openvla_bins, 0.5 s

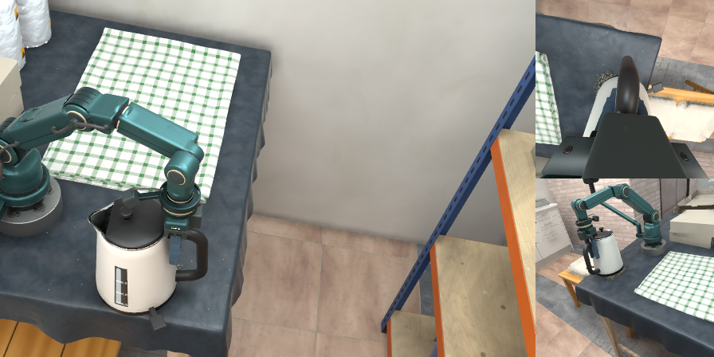R -172 136 1201, -15 65 74, -4 75 -66, 24. Camera 1129, 15 -65 -74

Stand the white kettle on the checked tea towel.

130 103 120 129 126 129 0
